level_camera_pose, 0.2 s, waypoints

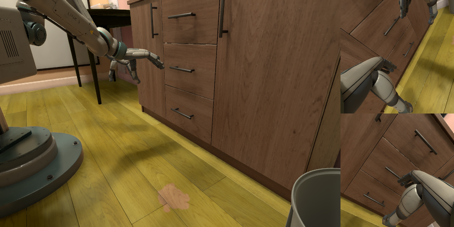R -92 144 789, 37 90 23, 78 -43 44, 93, tips 15 -8 122, 21 102 120, 4 102 123, -13 103 120, -28 100 99. L -243 197 947, -1 100 0, -99 -1 -12, 93, tips 15 10 122, 21 -103 119, 4 -105 123, -13 -106 119, -28 -102 98. Camera 533, -1 38 92, 100 3 0
R477536447537590523578457544093t500500500i500500500m500500500r500500500l500500500 L439549487499600500401499488093t500500500i500500500m500500500r500500500l500500500

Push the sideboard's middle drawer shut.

done
